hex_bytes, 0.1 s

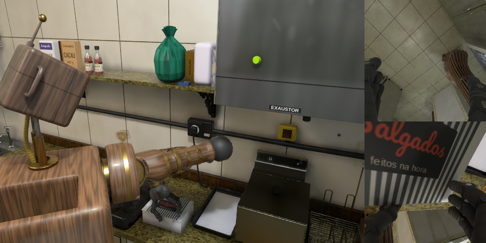R -57 804 997, 38 90 -23, 92 -39 2, 72, tips 0 -46 145, 23 44 147, 0 44 147, -23 44 147. L -1086 352 844, 0 100 0, 95 0 33, 126, tips 0 76 145, 23 -74 147, 0 -74 147, -23 -74 147. Camera 888, 0 34 94, 100 0 0

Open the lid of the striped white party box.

88C8258007EF84F7F06D6800800800800800800800800800800800800800800800800800800000800800800800800800800800800800800800
